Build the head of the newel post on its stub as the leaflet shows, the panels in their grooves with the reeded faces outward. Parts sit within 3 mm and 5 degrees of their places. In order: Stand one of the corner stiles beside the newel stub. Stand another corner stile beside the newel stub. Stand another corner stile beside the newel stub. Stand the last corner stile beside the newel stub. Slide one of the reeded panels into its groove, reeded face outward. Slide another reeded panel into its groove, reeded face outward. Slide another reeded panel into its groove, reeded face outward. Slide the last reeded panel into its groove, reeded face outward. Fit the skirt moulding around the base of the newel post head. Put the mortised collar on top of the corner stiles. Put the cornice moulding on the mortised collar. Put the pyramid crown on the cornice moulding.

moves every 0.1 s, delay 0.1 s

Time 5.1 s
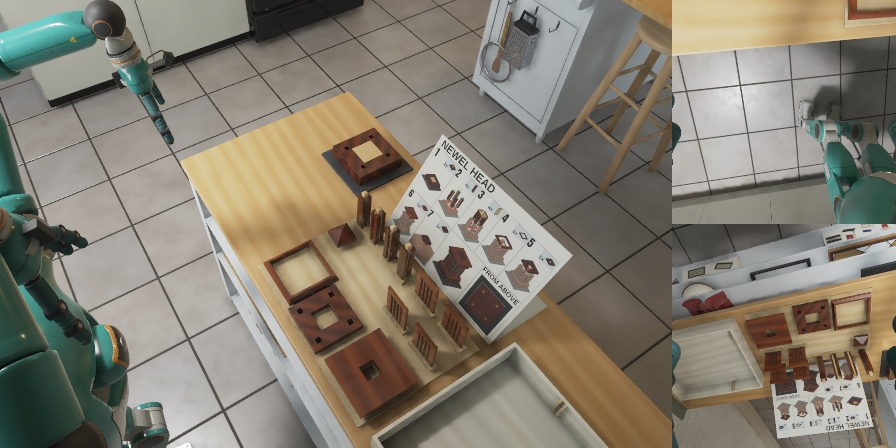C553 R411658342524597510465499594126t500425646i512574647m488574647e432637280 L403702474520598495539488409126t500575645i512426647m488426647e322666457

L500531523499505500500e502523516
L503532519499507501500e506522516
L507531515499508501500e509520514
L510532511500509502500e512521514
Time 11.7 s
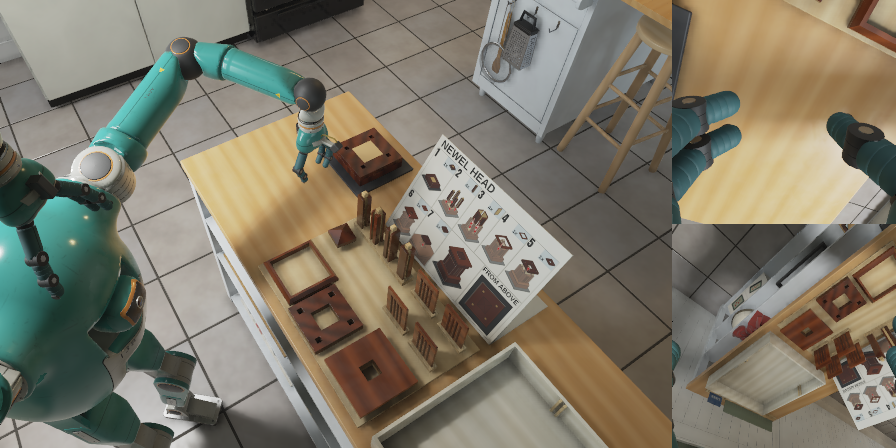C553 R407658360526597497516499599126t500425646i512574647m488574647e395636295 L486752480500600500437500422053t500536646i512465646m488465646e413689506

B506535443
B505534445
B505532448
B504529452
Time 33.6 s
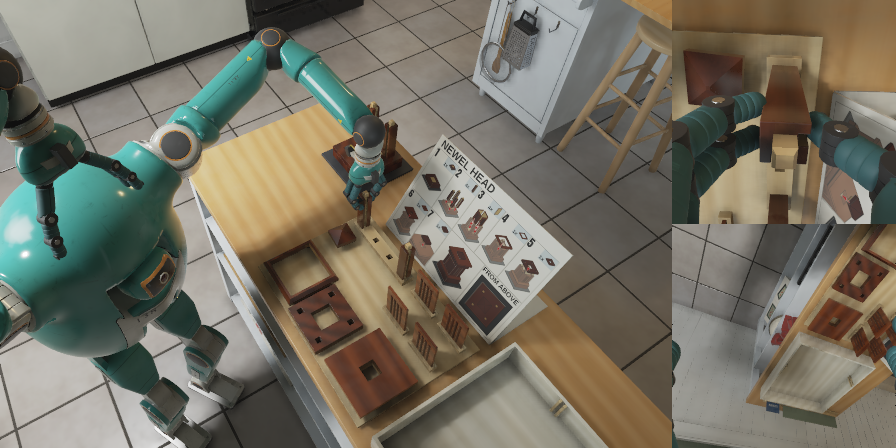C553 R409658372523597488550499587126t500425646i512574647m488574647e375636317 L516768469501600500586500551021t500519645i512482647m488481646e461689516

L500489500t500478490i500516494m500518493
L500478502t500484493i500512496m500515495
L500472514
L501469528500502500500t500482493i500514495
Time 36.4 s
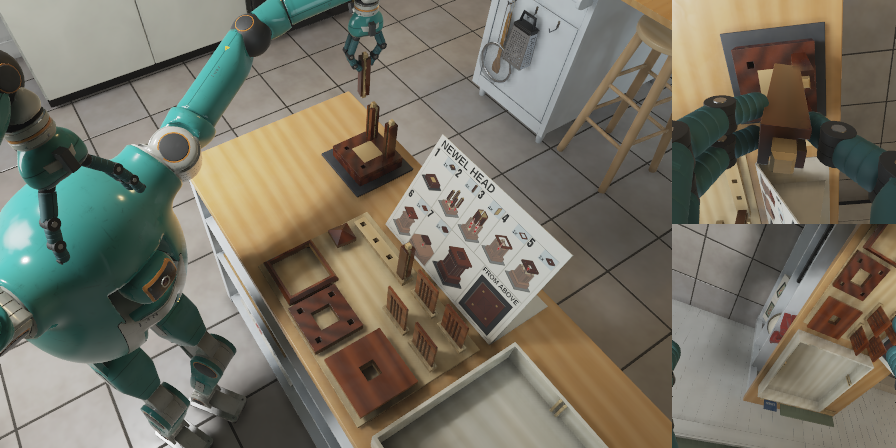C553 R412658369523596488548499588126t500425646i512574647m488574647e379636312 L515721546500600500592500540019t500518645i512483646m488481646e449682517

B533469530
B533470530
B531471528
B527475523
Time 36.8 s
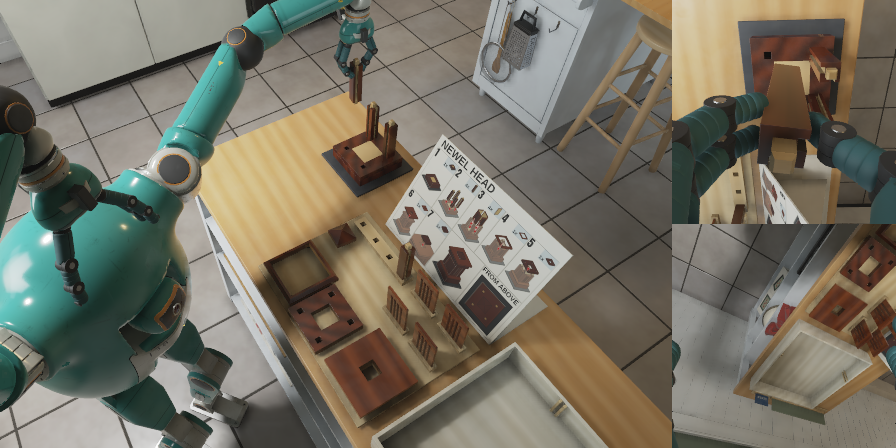C553 R422658353524597490540499592126t500425646i512574647m488574647e394636295 L509720539500600501588499547019t500518645i512483646m488481646e445682505

B521481518
L499500502 B513488512
B505495505
hold
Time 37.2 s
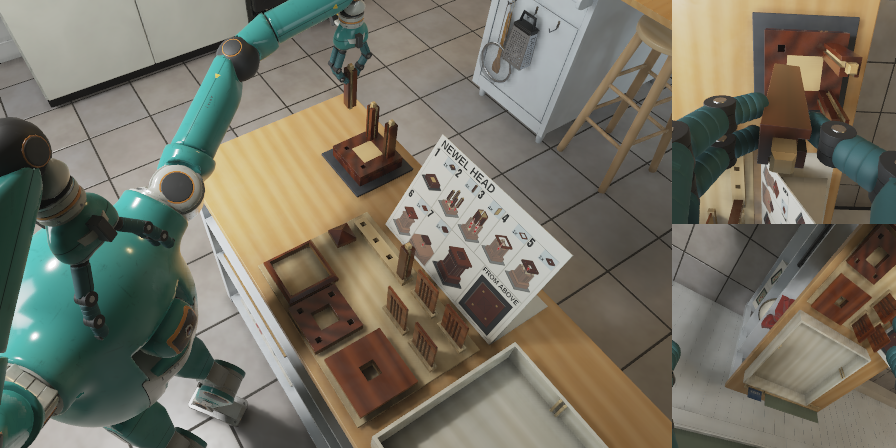C553 R430658343524597492535499594126t500425646i512574647m488574647e404636284 L506720534500600501585500552019t500518645i512483646m488481646e444682497

hold
hold
hold
hold
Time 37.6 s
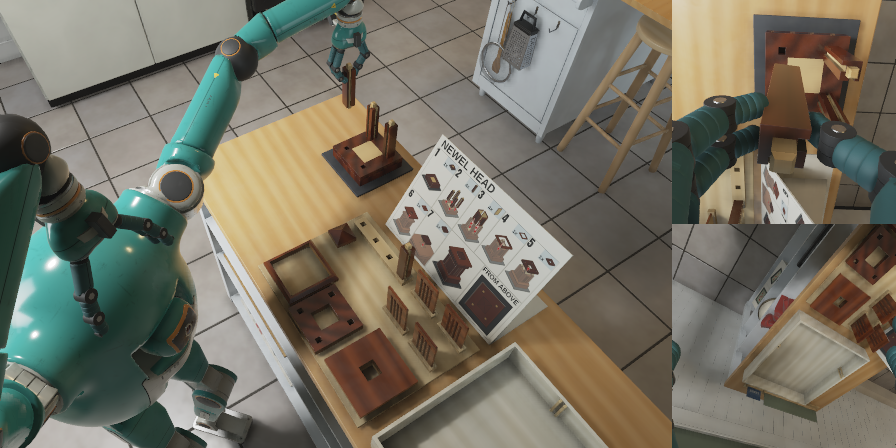C553 R429658344525597492534499594126t500425646i512574647m488574647e404636284 L505720535500600501585500553019t500518645i512483646m488481646e444682497

hold
hold
hold
hold
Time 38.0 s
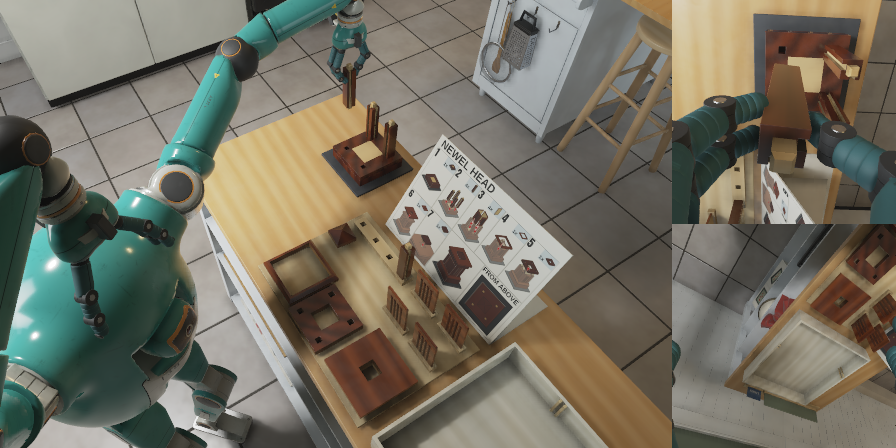C553 R429658344525597492534499594126t500425646i512574647m488574647e404636284 L505720534500600501585500553019t500518645i512483646m488481646e444682497

L500508500500499500500
L499517500499498500500
L498525500499497500500
L498531500499496500500
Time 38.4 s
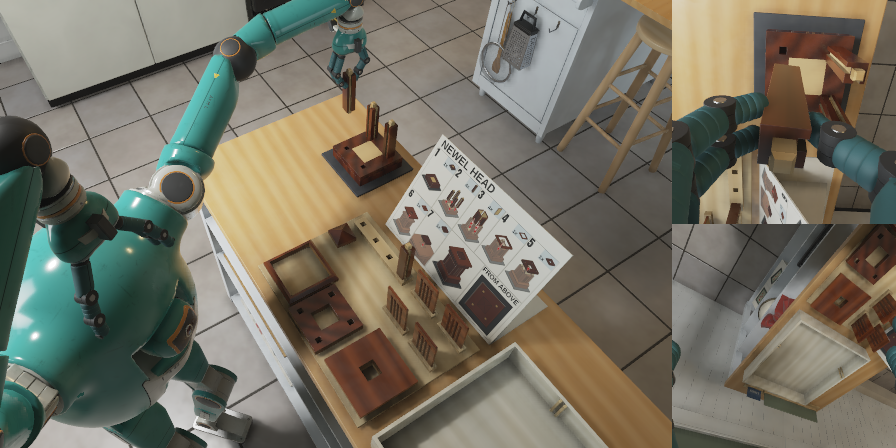C553 R429658343525597492534499594126t500425646i512574647m488574647e404636284 L505725534500600500584500554019t500518645i512483646m488481646e442682497

L498538500498496500500
L498542500498496500500
L499540500499497500500
L499535500
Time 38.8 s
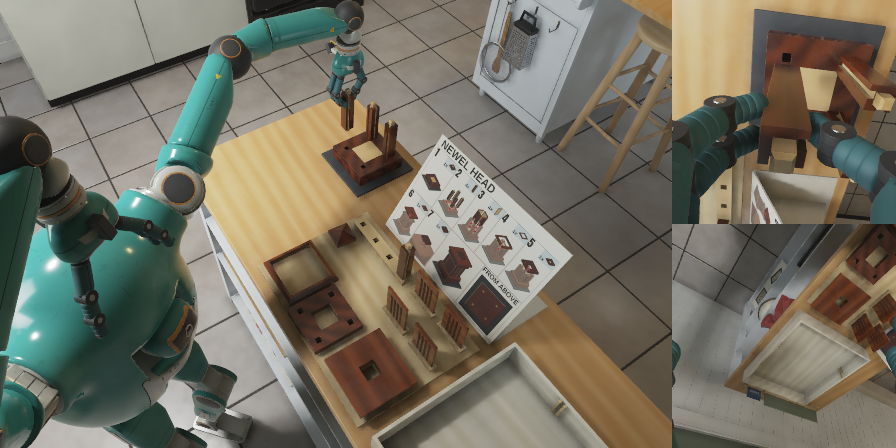C553 R429658343525597492534499594126t500425646i512574647m488574647e404636284 L504742534500600498581501559019t500518645i512483646m488481646e440682498

L500529500
L500524500
L500519499
L500514500500499500500
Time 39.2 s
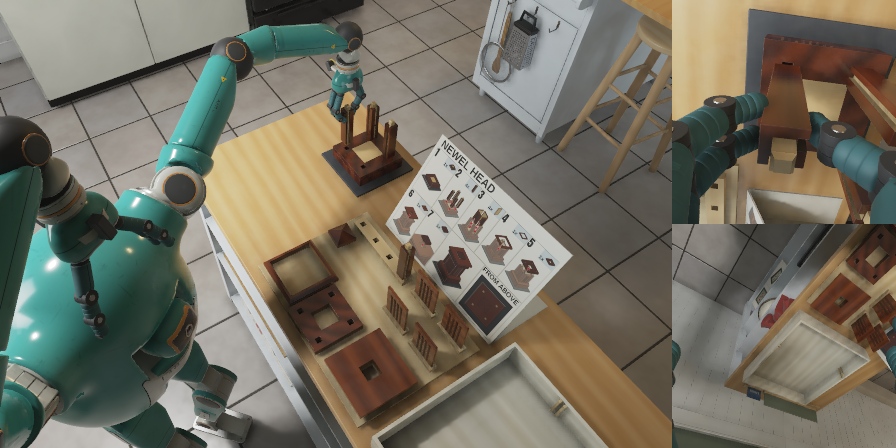C553 R429658343525597492534499594126t500425646i512574647m488574647e404636284 L504754534500600498581501559019t500518645i512483646m488481646e440683498

L500510500m500522491
L500507500
L500506499
L500507500
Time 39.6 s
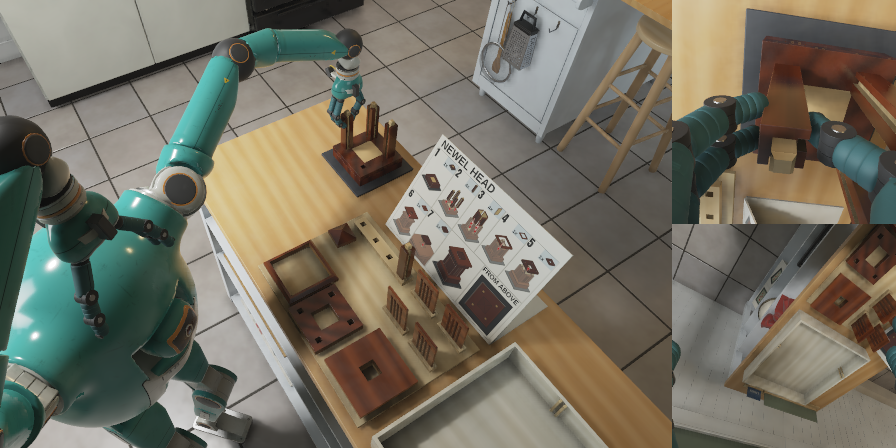C553 R429658343525597492534499594126t500425646i512574647m488574647e404636284 L504758534500600498580501560019t500518645i512483646m488481646e441684498

L500507500
L500506500
hold
L500501500
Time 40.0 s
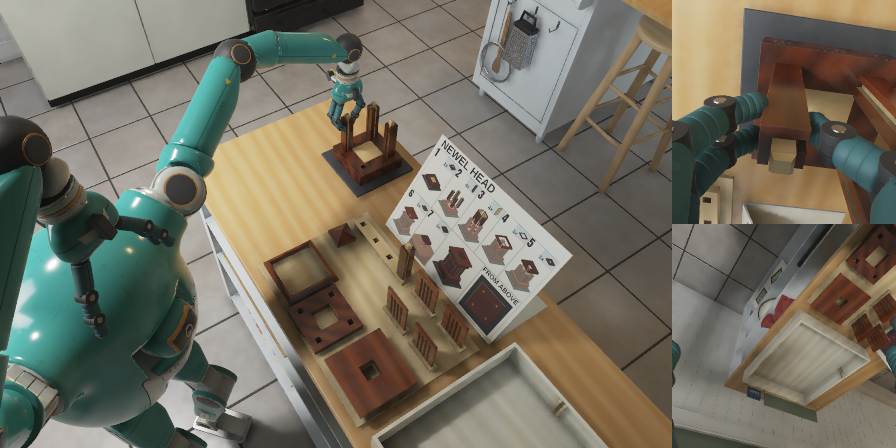C553 R429658343525597492534499594126t500425646i512574647m488574647e404636284 L504761534500600498580501560019t500518645i512483646m488481646e442685498

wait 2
L500502500t500488496i500509497m500511496
Lt500499500i500501500m500501500
L500503499t500501500i500499500m500499500
L500503499t500502500i500497500m500497500
L500501500t500503500i500496500m500496500
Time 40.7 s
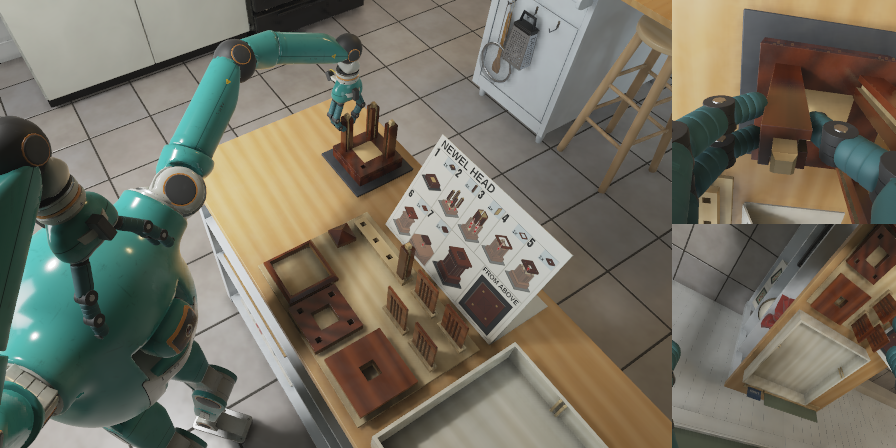C553 R429658343525597492534499594126t500425646i512574647m488574647e404636284 L504761534500600498580501560022t500520645i512482647m488480647e442685498

L500497500t500508500i500491500m500492500
L500488500t500515500i500485500m500487500
L500478500
L500467501t500508500i500492500
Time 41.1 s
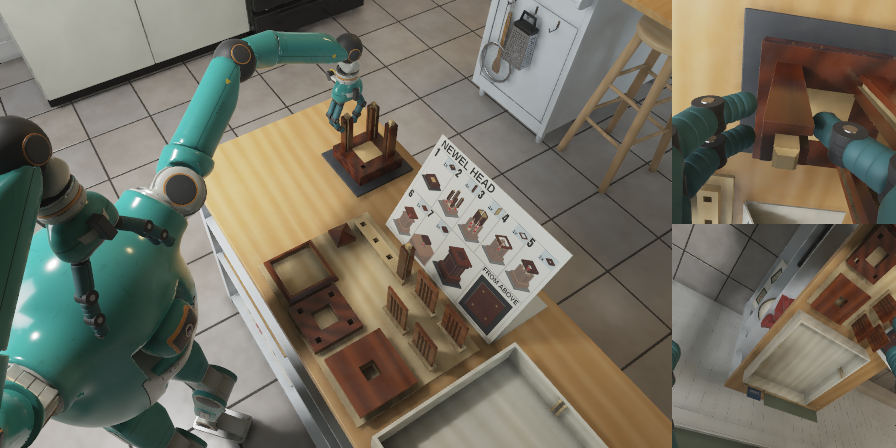C553 R429658343525597492534499594126t500425646i512574647m488574647e404636284 L504760534500600498580501560038t500528645i512473647m488472647e442684498

L501463497500504500500
L506471481500518500500e493498501
L512484463500532500500
L516493454501540500500
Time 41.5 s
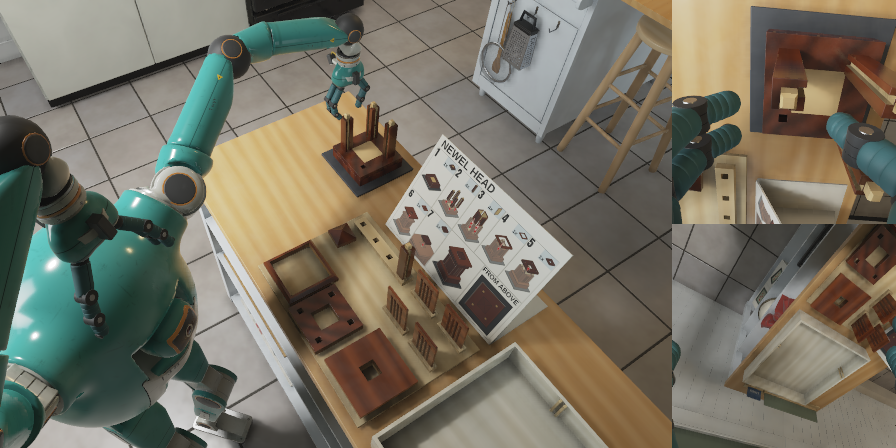C553 R429658344525597492534499594126t500425646i512574647m488574647e404636284 L505746531500600498586501550053t500536645i512466647m488465647e439682498

L515497453501542500500
L515499452500542500500
L515500453500542500500
L516500453500542500500
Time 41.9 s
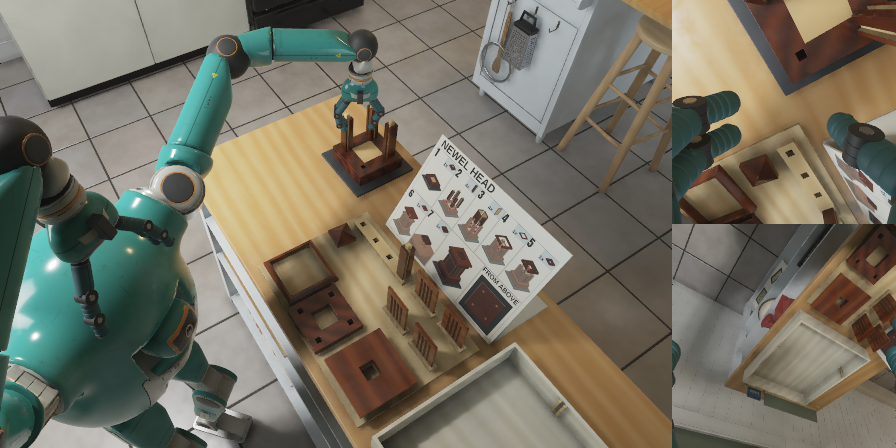C553 R429658343525597492534499594126t500425646i512574647m488574647e405636284 L512744511499600500600501491053t500536645i512466647m488465647e439682498

L516501452500542500500
L516502452500542500500
L515502453500542500500
L515502453499541500500
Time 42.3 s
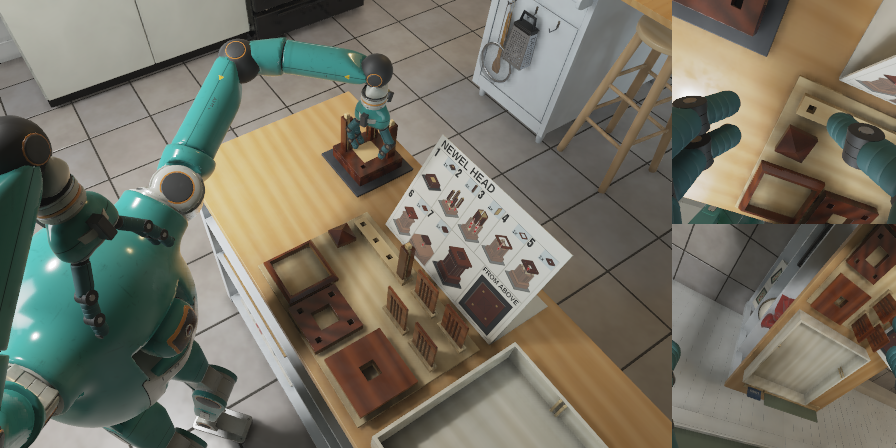C553 R429658343525597492534499594126t500425646i512574647m488574647e405636284 L520744490499600501574502433053t500536645i512466647m488465647e446684496

L516502453499541500500
L516502453499542500500
L516503453500542500500e527507486
L515504453500542500500
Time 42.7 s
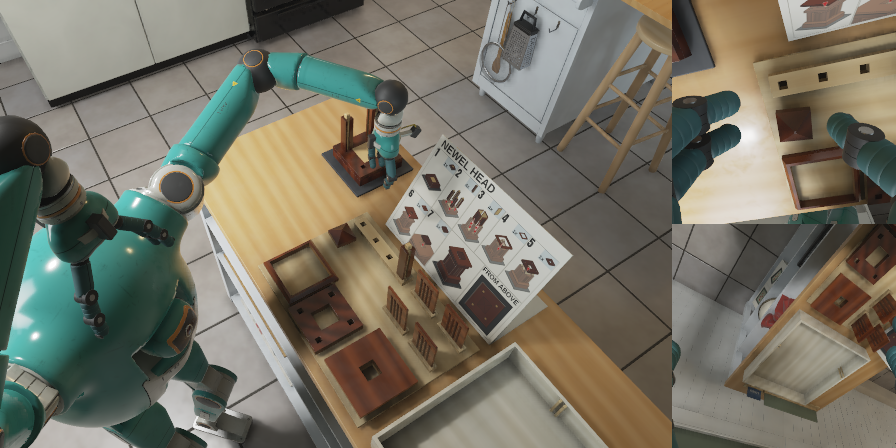C553 R429658343525597492534499594126t500425646i512574647m488574647e404636284 L527745469499600501520502402053t500536645i512466647m488465647e456688493

L516504453499543500500
L515506455499541500500
L515505457499538500500
L513505461499535500500
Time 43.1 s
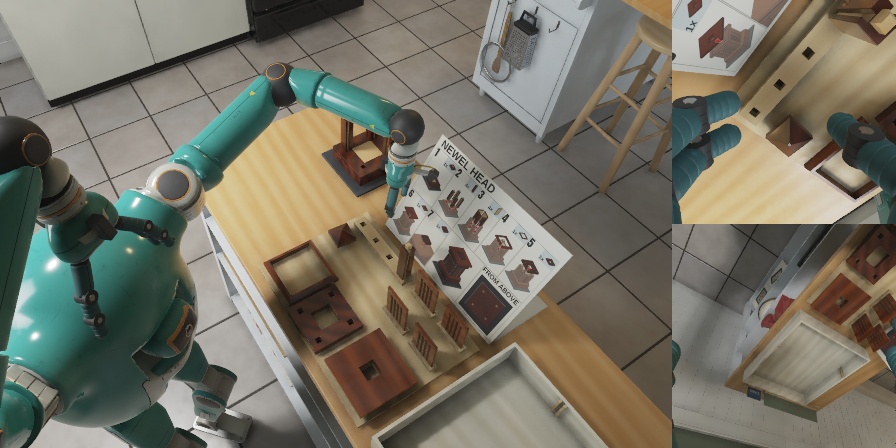C553 R429658343525597492534499594126t500425646i512574647m488574647e404636284 L534747449500600501458501409053t500536645i512466647m488465647e469691485

L511505466499531500500
L510506471500526499500
L508508477500520499500
L505511485499513500500
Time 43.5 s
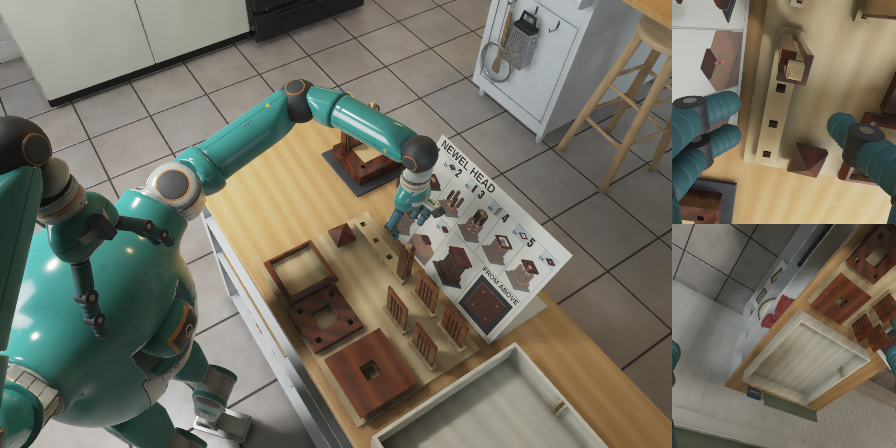C553 R429658343525597492534499594126t500425646i512574647m488574647e404636284 L539750433500600501421501439053t500536645i512466647m488465647e478695476

L502513493499506500500
L501509498500502500500
L500503500
hold
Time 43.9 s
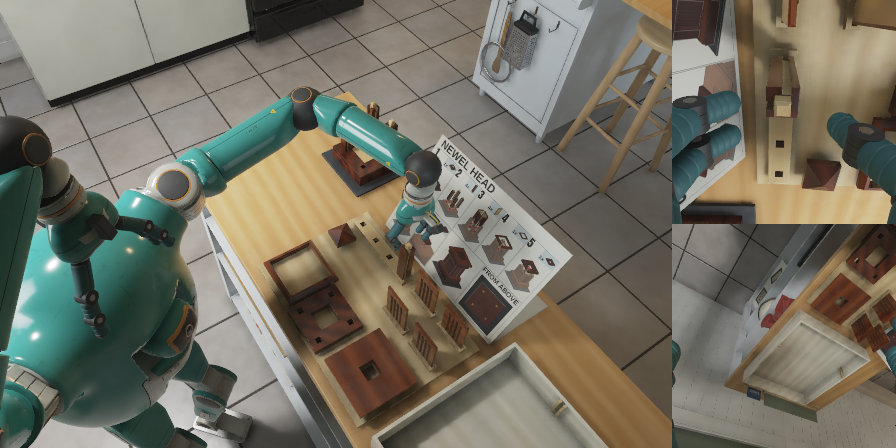C553 R429658344525597492534499594126t500425646i512574647m488574647e404636284 L540754429500600501414500449053t500536645i512466647m488465647e481697474

hold
L500508501t500495500i500505500m500505500
L500515501e499500501
L499520501t500495500i500505500m500505500e499503502
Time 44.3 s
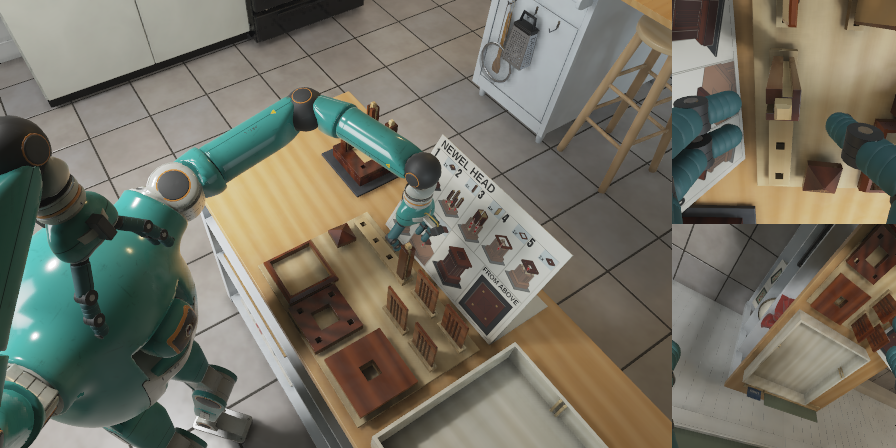C553 R429658343525597492534499594126t500425646i512574647m488574647e404636284 L540757429500600501414500449049t500534645i512467647m488467647e481698474

L500519501t500495500i500505500m500505500e499505502
L499520501t500495500i500505500m500505500
L500516500t500495500i500505500m500505500
L500514500t500495500i500505500m500505500
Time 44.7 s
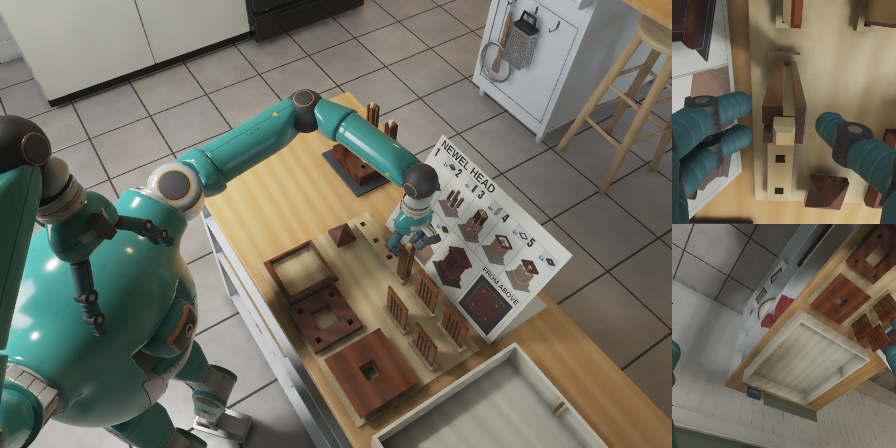C553 R429658344525597492534499594126t500425646i512574647m488574647e404636284 L540765430500600501414500449038t500528645i512473647m488473647e481699474

L500508500t500495500i500505500m500505500
L500504500t500495500i500505500m500505500
L500502500t500495500i500505500m500505500
Lt500495500i500505500m500505500
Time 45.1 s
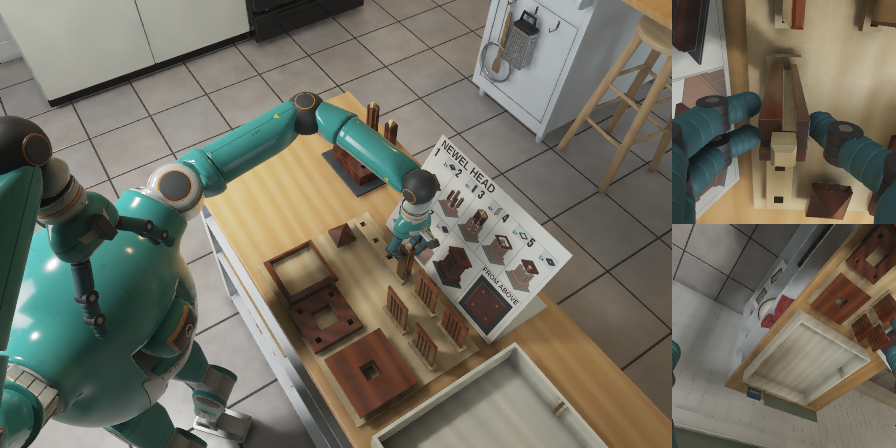C553 R429658343525597492534499594126t500425646i512574647m488574647e404636284 L540768430500600501414501449026t500522645i512479647m488478647e481701474

Lt500498500i500505500m500505500
Lt500496499i500504499m500503499
Lt500486494i500511496m500510496
Lt500477489i500517493m500516493
L500498500t500474488i500519492m500519493
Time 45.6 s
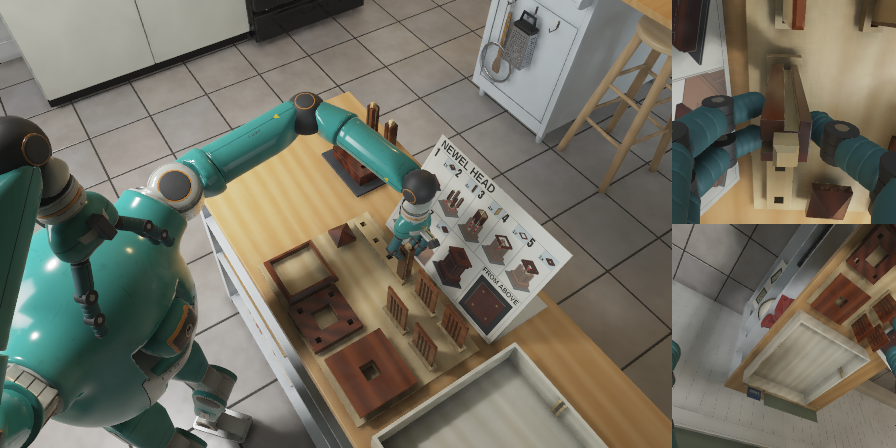C553 R429658343525597492534499594126t500425646i512574647m488574647e404636284 L540768430500600501414501449022t500520646i512481647m488481647e481701474

L500489500t500475488i500519492m500519493
L499480502499499500500
L496478513499493500500
L493479527500486500500
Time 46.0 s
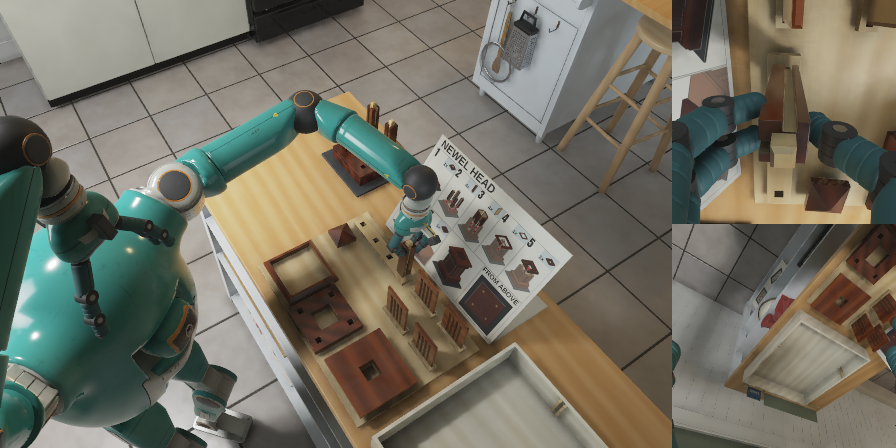C553 R429658343525597492534499594126t500425646i512574647m488574647e404636284 L540764430500600500414500449020t500519645i512482646m488482646e480700475

L489482541500478500500
L486486551500472500500
L484490556500470501500
L484491559500469501500
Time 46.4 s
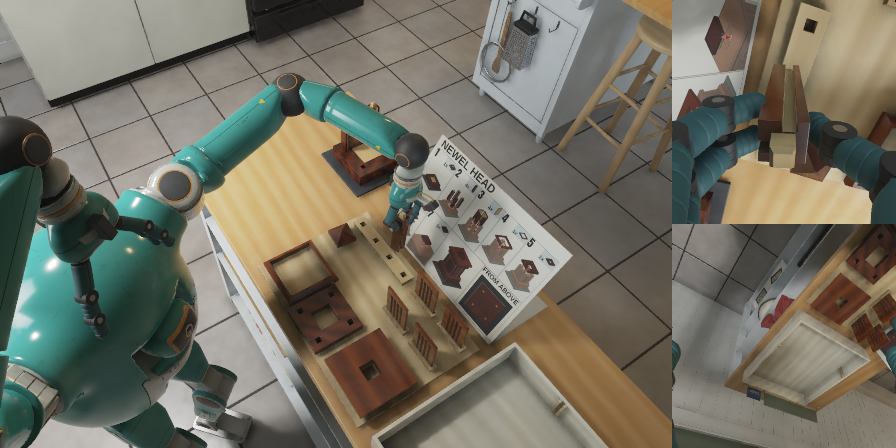C553 R429658343525597492534499594126t500425646i512574647m488574647e404636284 L535756446501600500434500425020t500519645i512482646m488482646e471694484

L484492559500469500500
L484493559501468500500
L484494560501468501500
L485495559500469501500
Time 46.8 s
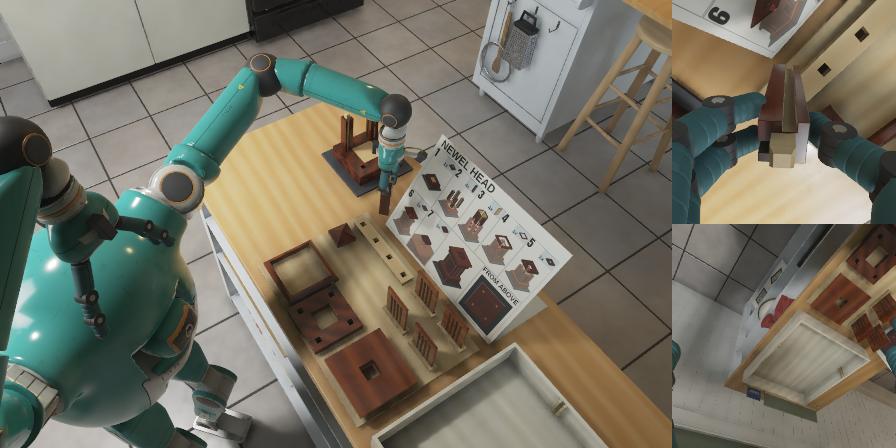C553 R429658343525597492534499594126t500425646i512574647m488574647e404636283 L528752472500600500475500403020t500519645i512482646m488482646e456689493

L485495557500470500500
L486496554501471500500
L487499548501474500500
L489500543500477500500
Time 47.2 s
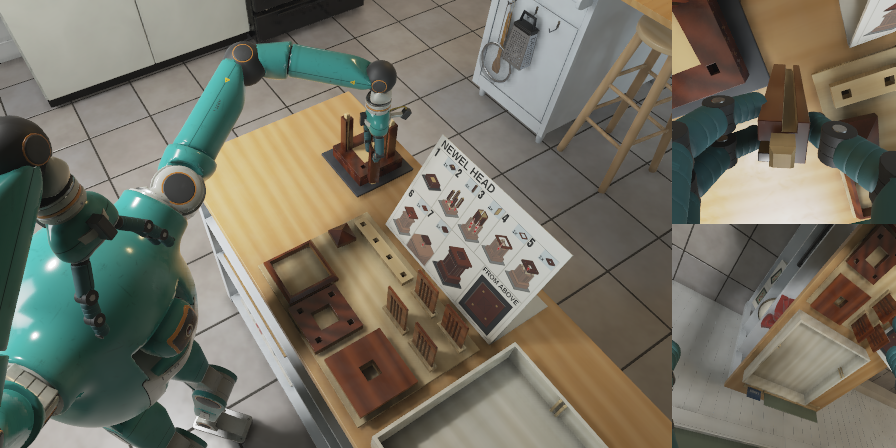C553 R429658344525597492534499594126t500425646i512574647m488574647e404636284 L521750497500600500521501402020t500519645i512482646m488482646e447684496

L491502536500481500500
L492505529501485500500
L495509518501491500500
L498512508501496500500
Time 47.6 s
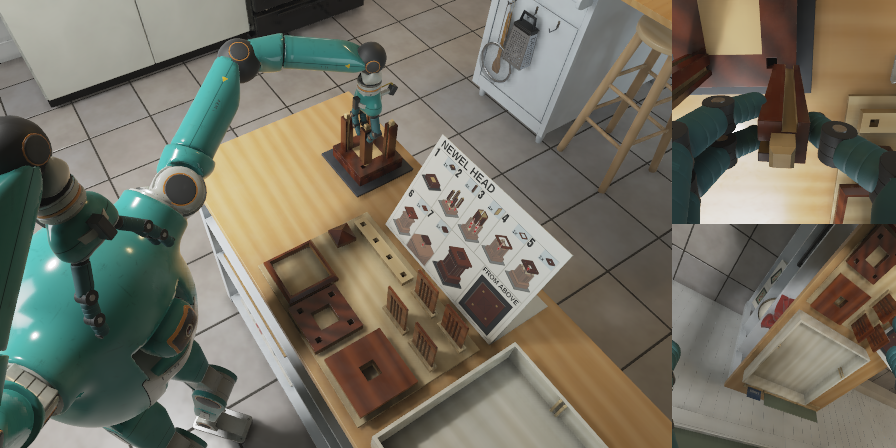C553 R429658344525597492534499594126t500425646i512574647m488574647e404636284 L517751513500600501549501413020t500519645i512482646m488482646e444683497

L500509502
L500503500
hold
hold
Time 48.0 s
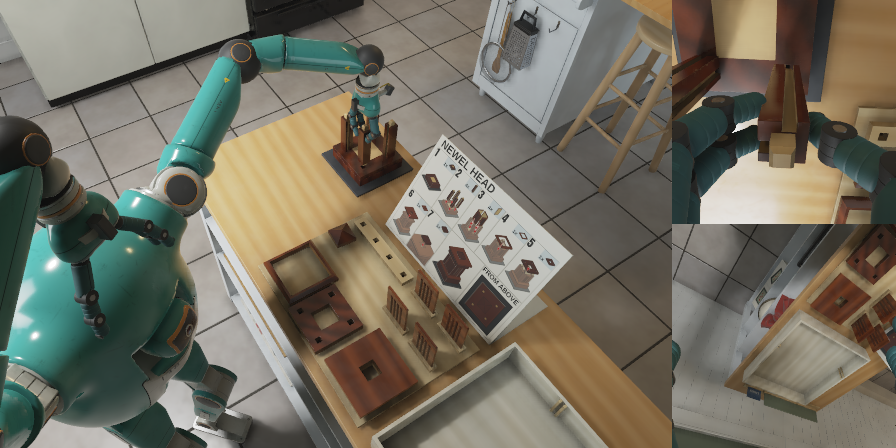C553 R429658343525597492534499594126t500425646i512574647m488574647e404636284 L516755516500600501552501415020t500519645i512482646m488482646e445684497

L500501500
L500503499
L500505499501500501500
L500505500
L500506500
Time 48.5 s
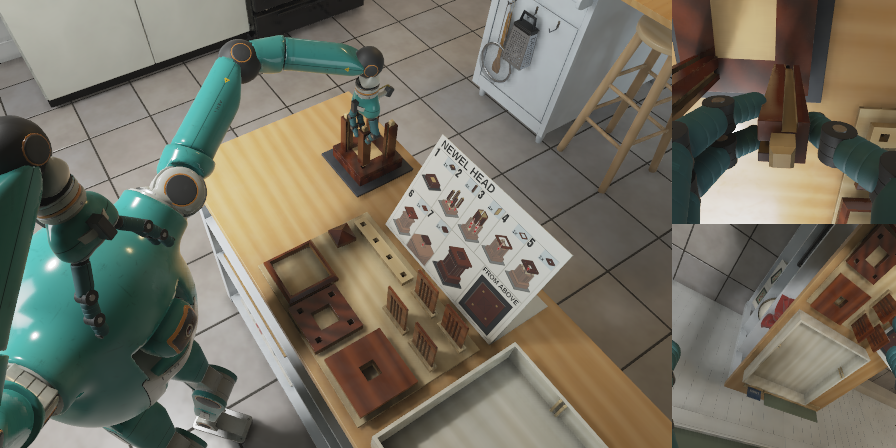C553 R429658343525597492534499594126t500425646i512574647m488574647e404636284 L516756516499600502552502415020t500519645i512482646m488482646e445684497

L500506500
L500507500
L500507500
L500507500
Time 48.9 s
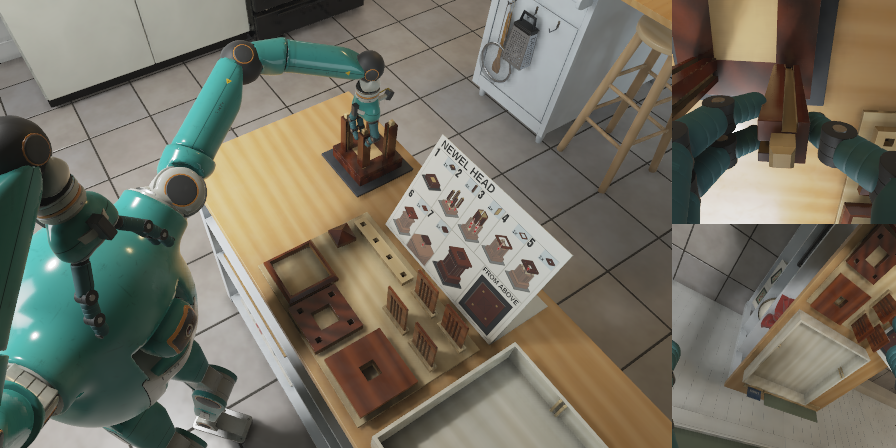C553 R429658343525597492534499594126t500425646i512574647m488574647e404636284 L516759516499600502552503415020t500519645i512482646m488482646e446685497

L500506500
L500504500
hold
hold
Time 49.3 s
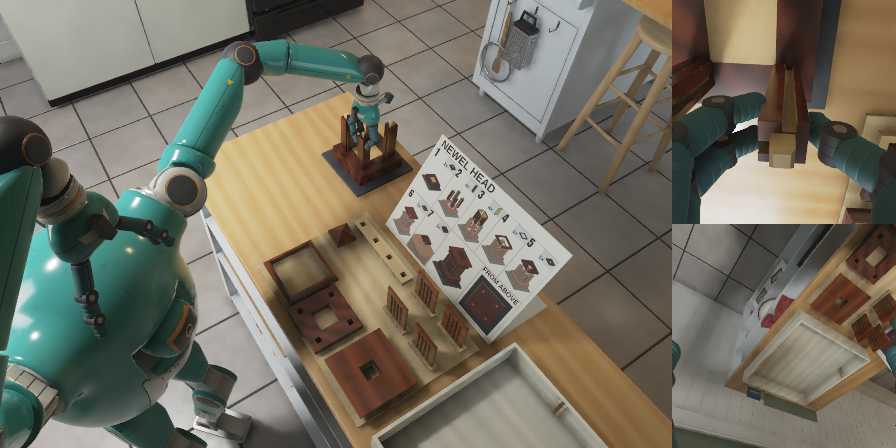C553 R429658343525597492534499594126t500425646i512574647m488574647e404636284 L516761516499600502552503415020t500519645i512482646m488482646e446685497

L500501500t500488496i500510497m500510497
L500502500t500501500i500501500m500501500
Lt500501500i500499500m500499500
Lt500502500i500497500m500497500
L500501500t500503500i500496500m500496500
L500497500t500504500i500495500m500495500
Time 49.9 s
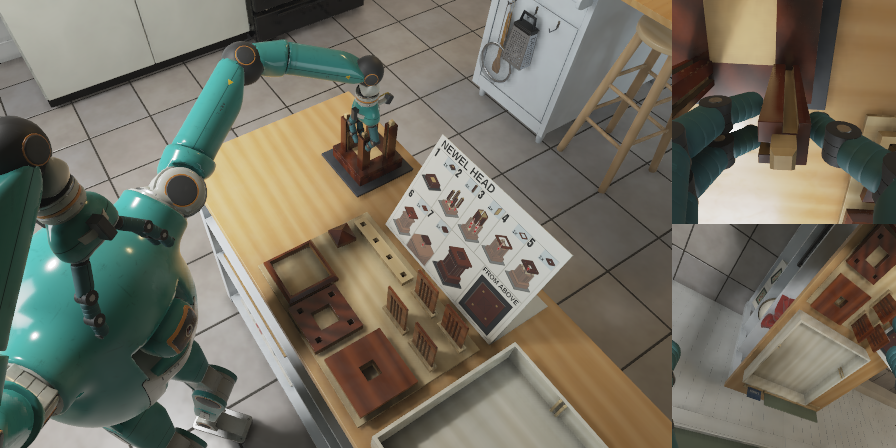C553 R429658343525597492534499594126t500425646i512574647m488574647e404636284 L516762516499600502552503415025t500521645i512479647m488479647e446685497

L500488500t500504500
L500478500
L500468500
L502463496500502500500
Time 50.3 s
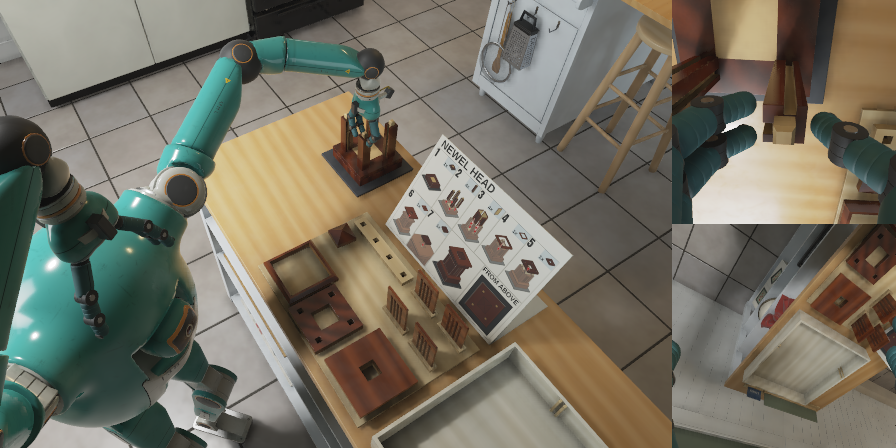C553 R429658343525597492534499594126t500425646i512574647m488574647e404636284 L516755516499600502552503415033t500526645i512475647m488475647e445684497

L508472476500510500500
L515487454500519500500
L518498443500525500500
L519502440500526500500
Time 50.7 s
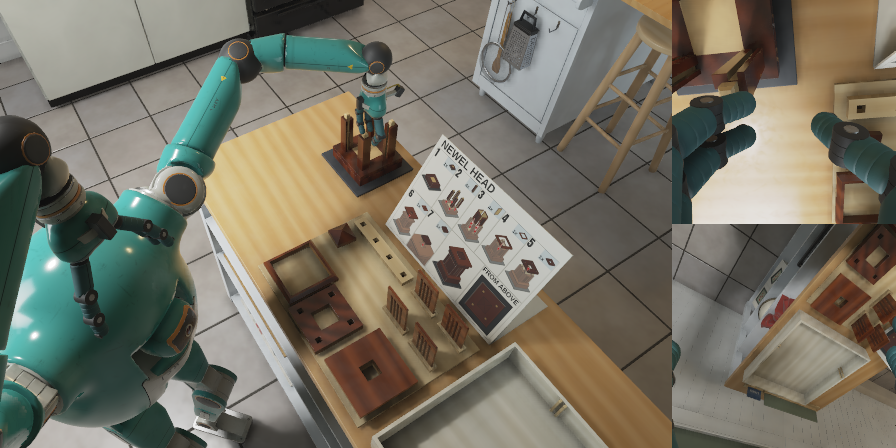C553 R429658344525597492534499594126t500425646i512574647m488574647e404636284 L521745502500600503534502406034t500526645i512475647m488475647e445683496

L519503440499525500500
L519504440499526501500
L518506441499526501500e529512487
L519507441499525500500e529509484
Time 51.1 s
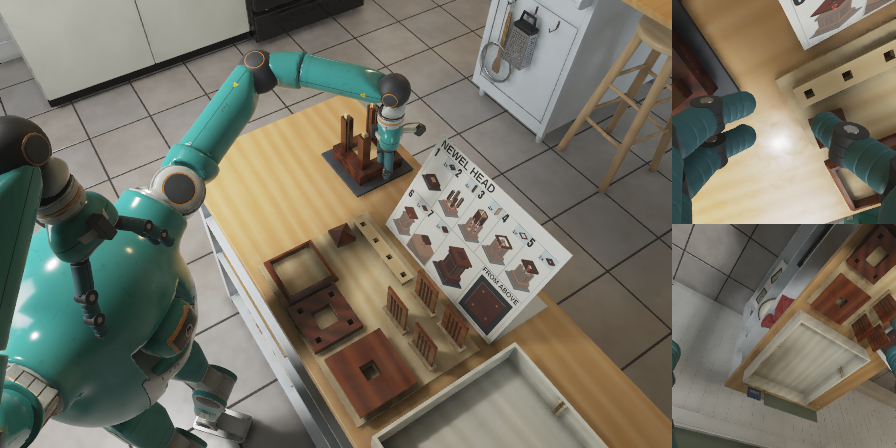C553 R429658344525597492534499594126t500425646i512574647m488574647e404636284 L529747476500600502496502400034t500526645i512475647m488475647e455688494

L519506441500525499500
L519507440500526500500
L519508441499526500500
L519509441499525500500
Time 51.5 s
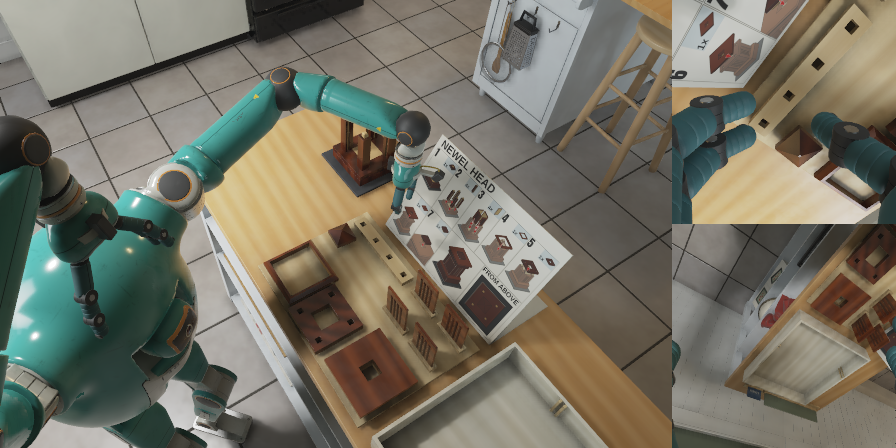C553 R429658343525597492534499594126t500425646i512574647m488574647e404636284 L538750450500600502458502409034t500526645i512475647m488475647e469693485

L518509443499524500500
L518509446499523500500
L516509451499521500500
L514510457500519500500
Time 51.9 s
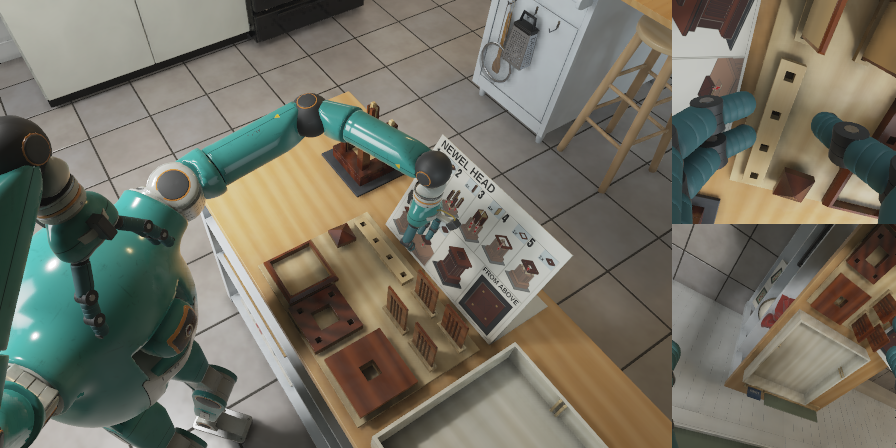C553 R429658343525597492534499594126t500425646i512574647m488574647e404636284 L546754425500600500429500430034t500526645i512475647m488475647e483699470

L512509465500515499500e515504472
L509510472500512499500
L505512483499507500500
L502515492499503500500
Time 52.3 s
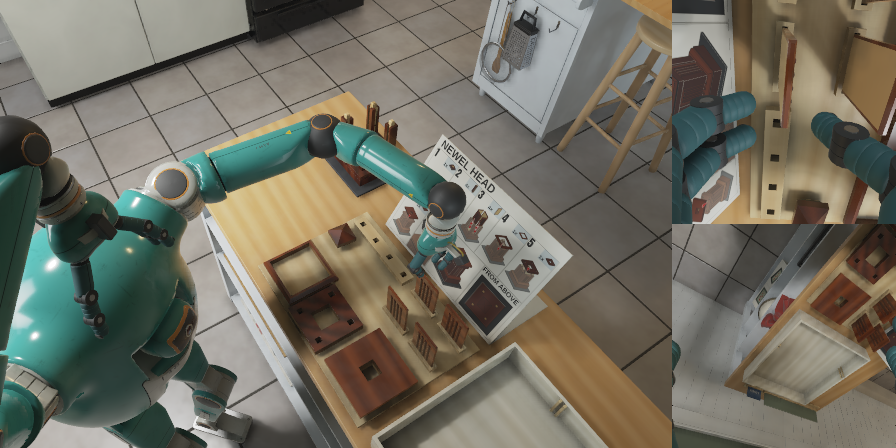C553 R429658343525597492534499594126t500425646i512574647m488574647e404636284 L550758411500600501415500447034t500526645i512475647m488475647e491702457

L501510498
hold
hold
hold
L500504500t500496501i500506500m500505500
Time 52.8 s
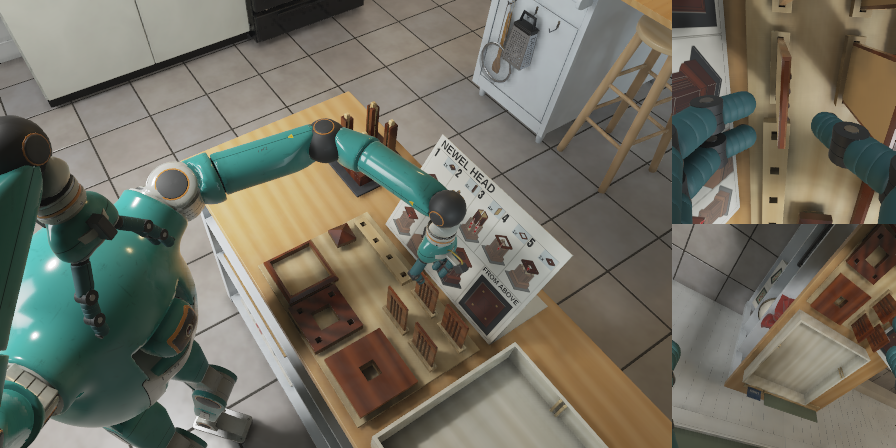C553 R429658343525597492534499594126t500425646i512574647m488574647e404636284 L551762410500600500415500448034t500526645i512475647m488475647e492704456

L500508500501501500500
L500510500t500495500i500506500m500505500
L500511500t500494500i500506500m500505500
L500510500t500494500i500506500m500505500
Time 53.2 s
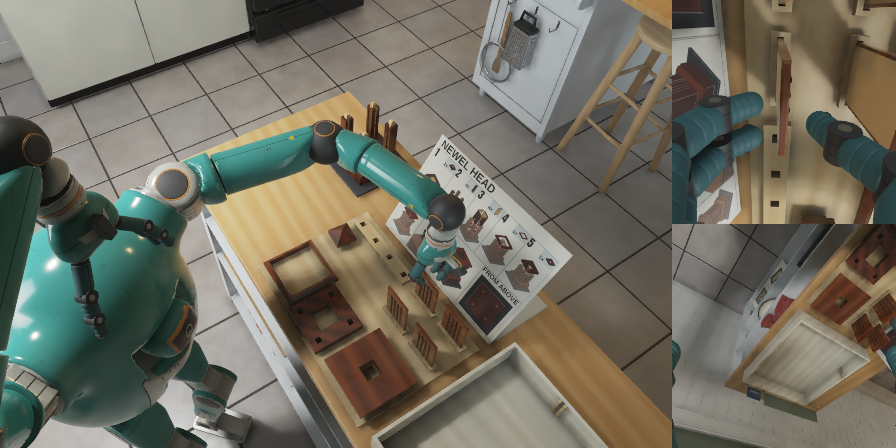C553 R429658343525597492534499594126t500425646i512574647m488574647e404636284 L551764410500600501414501449025t500522646i512480647m488479647e492705456

L500509500t500494500i500506500m500505500
L500506500t500494500i500506500m500505500
L499505500t500494500i500506500m500505500
Lt500494500i500506500m500505500
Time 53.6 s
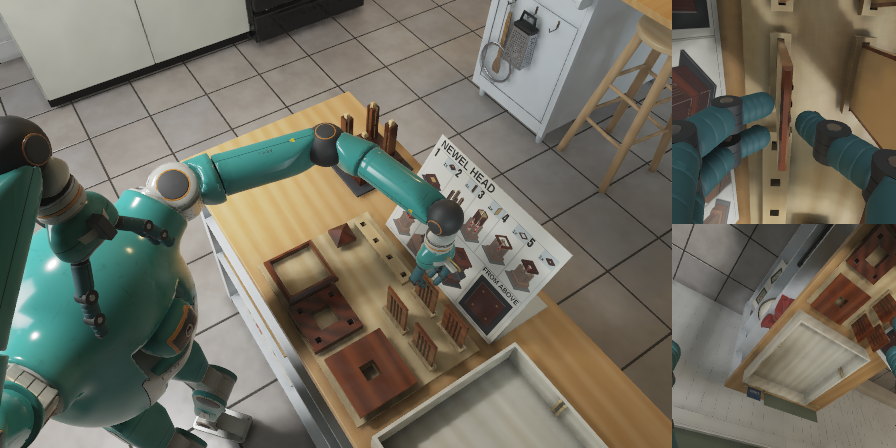C553 R429658343525597492534499594126t500425646i512574647m488574647e404636284 L551768410500600501414501449012t500515646i512486647m488485647e492707456

L500501500t500494500i500506500m500506500
Lt500499500i500502500m500506500
Li500501499m500506500
Lt500493497i500506497m500504498
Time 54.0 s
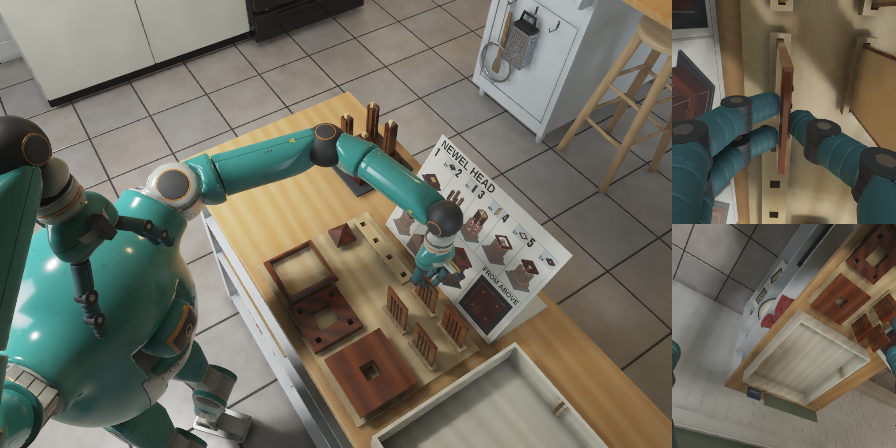C553 R429658343525597492534499594126t500425646i512574647m488574647e404636284 L551769410500600501414501449003t500511647i512490648m488490647e492707456

Lt500482492i500513494m500509495
Lt500474486i500519491m500515491
Lt500473484i500521490m500519490
Lt500475485
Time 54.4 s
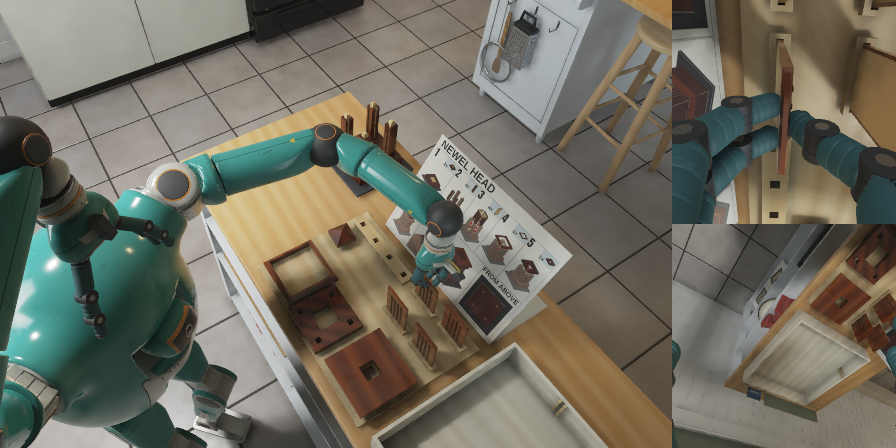C553 R429658343525597492534499594126t500425646i512574647m488574647e404636284 L551769410500600501414501449000t500509646i512491647m488491647e492707456

L500498500
L500489500
L499479502500499500500
L497474514500495500500
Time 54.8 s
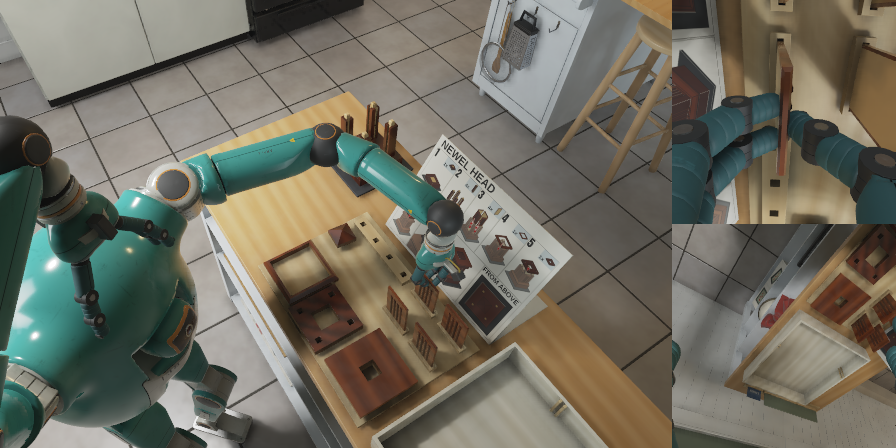C553 R429658343525597492534499594126t500425646i512574647m488574647e404636284 L551767410500600501414501449000t500508645i512491647m488491646e492706456

L494474528500489500500
L491474541500483500500
L489474549501480499500
L488475555501478500500
